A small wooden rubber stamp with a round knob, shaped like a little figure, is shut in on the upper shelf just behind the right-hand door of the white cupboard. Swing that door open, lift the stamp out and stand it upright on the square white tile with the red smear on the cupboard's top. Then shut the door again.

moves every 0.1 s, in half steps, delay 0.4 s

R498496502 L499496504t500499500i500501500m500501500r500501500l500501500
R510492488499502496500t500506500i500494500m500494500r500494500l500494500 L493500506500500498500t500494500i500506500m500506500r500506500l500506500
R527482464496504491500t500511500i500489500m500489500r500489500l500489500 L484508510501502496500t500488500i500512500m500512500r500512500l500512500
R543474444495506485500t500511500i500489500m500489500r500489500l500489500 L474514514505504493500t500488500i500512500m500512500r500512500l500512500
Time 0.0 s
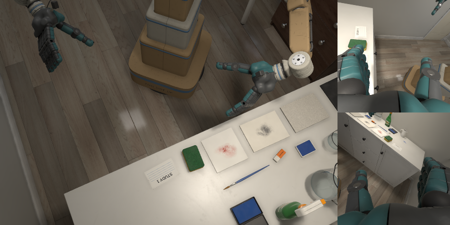C569 R408758409561542434447460425157t500404681i543593684m514593684r486593684l457593684e399736529 L561764375418556491474477594156t500597680i543407683m514407683r486407683l457407683e621722464

R555468431496506480500t500510499i500489500m500489500r500489500l500489500 L471518516504506491500t500490500i500511500m500511500r500511500l500511500
R564464427496506480500t500509499i500489500m500489500r500489500l500489500 L467520517504506489500t500490499i500511500m500511500r500511500l500511500
R572458426496504480500t500510499i500490499m500490499r500490499l500490499 L463522520503504487500t500490499i500511500m500511500r500511500l500511500
R577456429495504478500t500510499i500490499m500490499r500490499l500490499 L463520518503504485500t500490500i500511500m500511500r500511500l500511500
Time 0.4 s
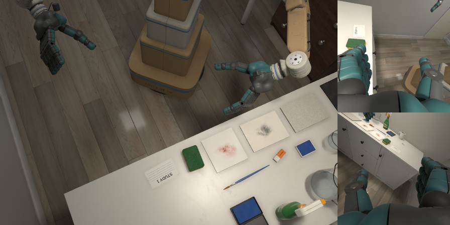C569 R412756403562538432444462427148t500411682i543585684m514585684r486585684l457585684e401737526 L559766376419558492474476594147t500589681i543416684m514416684r486416684l457416684e621722464

R580454434497504478500t500510500i500489500m500489500r500489500l500489500 L463520518503504485500t500489500i500511500m500511500r500511500l500511500
R583454438498504480500t500511500i500488500m500488500r500488500l500488500 L459520517503504485500t500489500i500511500m500511500r500511500l500511500
R586454441498502482500t500511500i500488500m500488500r500488500l500488500 L459520517503502483500t500489500i500511500m500511500r500511500l500511500
R589454447500500482500t500511500i500488500m500488500r500488500l500488500 L458516515501502484500t500489500i500511500m500511500r500511500l500511500
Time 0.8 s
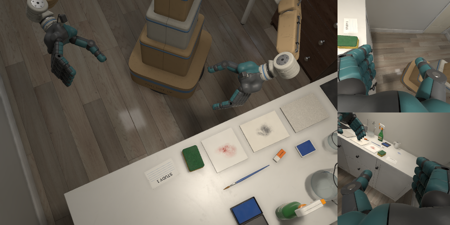C569 R427748386565527429436469430123t500423681i543571684m514571684r486571684l457571684e410737513 L552771379424565497475475594122t500577681i543429684m514429684r486429684l457429684e616726463

R592452452500500482500t500511500i500488500m500488500r500488500l500488500 L460514513501500484500t500489500i500511500m500511500r500511500l500511500
R595450456500500482500t500511500i500488500m500488500r500488500l500488500 L461512510501500484500t500489500i500512500m500512500r500512500l500512500
R598450461501498484500t500511500i500488500m500488500r500488500l500488500 L461508508498498482500t500489500i500512500m500512500r500512500l500512500
R599452465503498485500t500511500i500488500m500488500r500488500l500488500 L462504506496496482500t500489500i500512500m500512500r500512500l500512500
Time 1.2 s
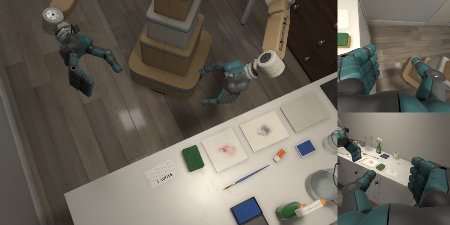C569 R446739371567516428431479431098t500434681i543557683m514557683r486557683l457557683e421735501 L544777382432574500474476594097t500566681i543442684m514442684r486442684l457442684e609731463

R600452469503498485500t500511500i500488500m500488500r500488500l500488500 L464500505497494484500t500489500i500506500m500506500r500506500l500506500
R596454478501496485500t500512500i500495500m500495500r500495500l500495500 L468498505497494486500t500488500i500506500m500506500r500506500l500506500
R589458484501496487500t500512500i500495500m500495500r500495500l500495500 L470496502495494487500t500488500
R577464488502496491500t500512500 L476494501496496489500t500494499i500505499m500505499r500505499l500505499
